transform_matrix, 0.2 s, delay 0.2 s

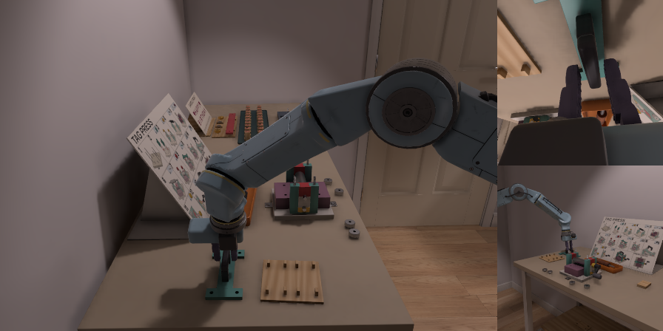R 666 291 51, 16 -12 -98, 58 81 0, 23. Base. Camera 127 605 529, 76 -51 -41, -57 -82 -3
matrix: -0.795 0.585 0.160 0.666 0.573 0.811 -0.116 0.291 -0.198 -0.001 -0.980 0.051; gripper: 0.023
base: 0.000 0.000 0.000

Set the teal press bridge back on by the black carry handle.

matrix: -0.796 0.584 0.161 0.669 0.572 0.812 -0.115 0.294 -0.198 0.001 -0.980 0.041
